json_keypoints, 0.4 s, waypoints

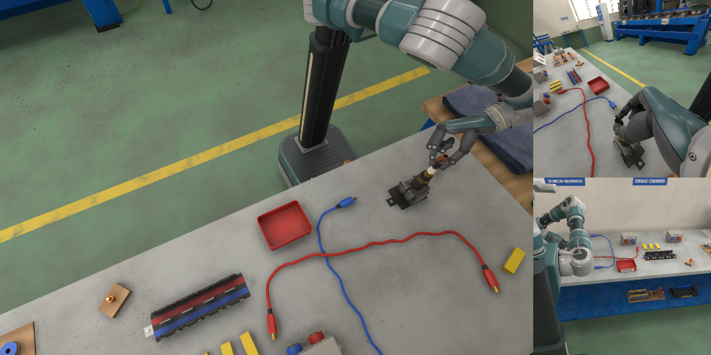R 514 -74 1003, 42 -57 -70, -80 -60 1, 2, tips 15 33 124, 16 56 125, 6 44 74, -10 40 65, -21 39 59. Base. Camera 667 -576 1608, -43 16 -89, 41 91 -3
{"arm": {"points": [463.4, -5.4, 1087.7, 522.4, -67.7, 1003.1, 504.7, -80.8, 1003.3], "thumb": [15.5, 32.8, 123.9], "index": [16.1, 56.0, 125.3], "middle": [6.3, 43.6, 73.6], "ring": [-9.8, 40.1, 65.3], "little": [-21.5, 39.3, 59.4]}, "base": [0.0, 0.0, 0.000]}

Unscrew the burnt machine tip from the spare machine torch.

{"arm": {"points": [433.1, -46.8, 1088.1, 516.0, -67.6, 1003.2, 509.0, -86.3, 1003.4], "thumb": [19.0, 70.1, 105.0], "index": [24.0, 21.4, 104.6], "middle": [6.3, 43.7, 68.4], "ring": [-9.8, 40.1, 61.1], "little": [-20.4, 40.3, 54.5]}, "base": [-0.1, -0.2, 0.000]}
